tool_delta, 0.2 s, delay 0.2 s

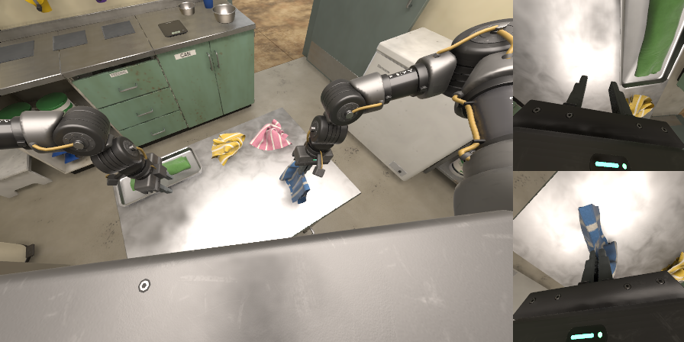R 170 561 324, -9 100 -2, -99 -10 -12, 4. L -300 564 271, 16 98 11, -14 -8 99, 40. Base. Head -7 60. Camera 1535, 1 87 50, 100 -1 0

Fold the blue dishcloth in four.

R502455526485500500499 L500500500 B500500500
